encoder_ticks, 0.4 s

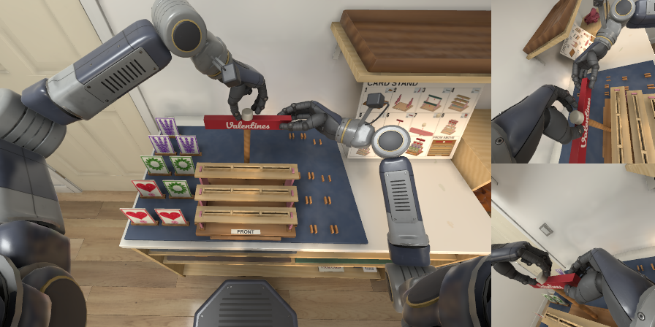R joints 58 31 -54 103 83 -61 34, 507 -98 306, -2 97 -26, 100 2 -1, 19, tips 15 30 124, 21 64 126, 4 64 125, -12 64 122, -27 66 109. L joints 26 90 -70 89 86 -73 6, 506 -4 338, 0 0 -100, -55 84 0, 36, tips 15 -21 124, 24 -72 125, 6 -72 125, -10 -40 63, -21 -39 57. Torso joints 630. Base. Head 0 54. Camera 106 0 681, 58 0 -82, 0 -100 0
2710,2404,1429,3215,2993,1358,2439,19,15,30,124,21,64,126,4,64,125,-12,64,122,-27,66,109,2347,3075,1247,3058,3028,1223,2113,36,15,-21,124,24,-72,125,6,-72,125,-10,-40,63,-21,-39,57,630,0,0,2048,2048,2668

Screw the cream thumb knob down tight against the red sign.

2710,2405,1428,3214,2995,1358,2439,16,15,32,124,20,64,125,4,64,125,-12,64,122,-27,66,109,2296,3091,1236,3132,2805,1107,2569,35,15,-21,124,24,-72,125,6,-72,125,-10,-40,65,-21,-39,59,630,0,0,2048,2049,2667
